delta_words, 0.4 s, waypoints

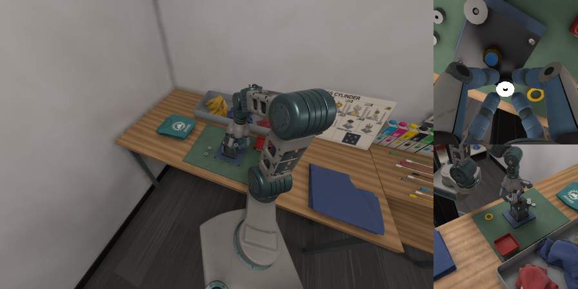R 103 581 496, 0 100 0, 76 0 -64, 31, tips 0 -25 158, 25 0 157, 0 25 158, -25 0 158. Base. Camera 733, 0 76 65, 100 0 0

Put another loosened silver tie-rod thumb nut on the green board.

R away 1 tipaway 0 close 7t500505500i495500500m500494500r506500500 B500500500
